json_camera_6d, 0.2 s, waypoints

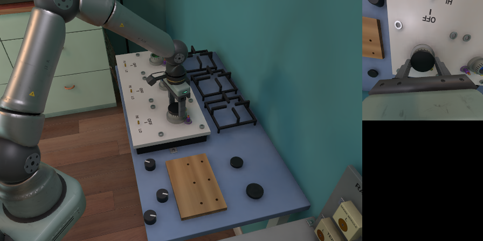R -15 -48 1127, 1 72 69, -49 -60 63, 62. Base. Camera 854, 0 -72 -69
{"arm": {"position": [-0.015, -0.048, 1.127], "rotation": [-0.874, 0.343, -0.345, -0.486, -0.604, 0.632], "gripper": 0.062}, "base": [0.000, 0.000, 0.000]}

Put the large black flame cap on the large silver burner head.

{"arm": {"position": [-0.015, -0.047, 1.127], "rotation": [-0.874, 0.343, -0.344, -0.486, -0.604, 0.632], "gripper": 0.073}, "base": [0.000, 0.000, 0.000]}
